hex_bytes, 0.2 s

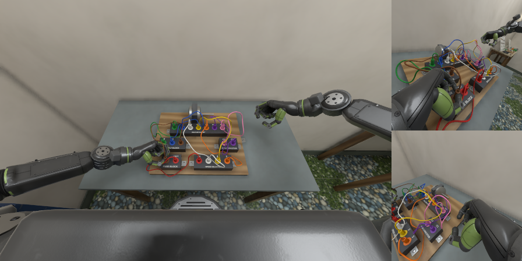R 263 437 336, -54 80 -25, -40 1 92, 12, tips 17 28 106, 17 66 108, 6 44 74, -10 41 66, -21 39 60. L -120 527 211, 74 61 -29, -41 8 -91, 1, tips 20 -34 108, 18 -57 108, 7 -45 63, -10 -43 56, -22 -42 50. Base. Head 0 56. Camera 589, 0 83 56, 100 0 0

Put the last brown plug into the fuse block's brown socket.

800800800800800800E058008008008008008008008008008008008008008008007E980780A800800800FFF800800800800800800800800800800800800800800800800800800800800
